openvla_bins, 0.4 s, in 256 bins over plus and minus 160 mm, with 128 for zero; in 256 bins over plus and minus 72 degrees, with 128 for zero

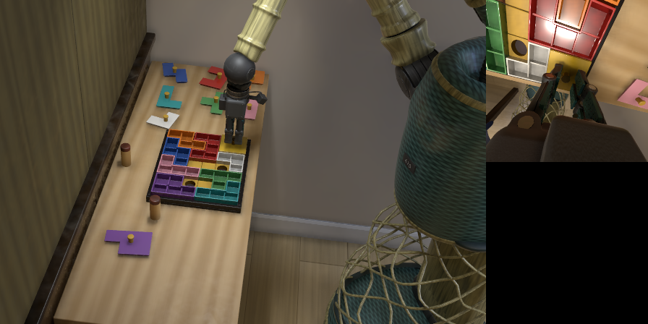R -26 -81 1959, -7 75 66, 11 -65 75, 27. Camera 1291, 7 -75 -65

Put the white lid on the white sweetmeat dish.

91 104 137 127 132 132 60
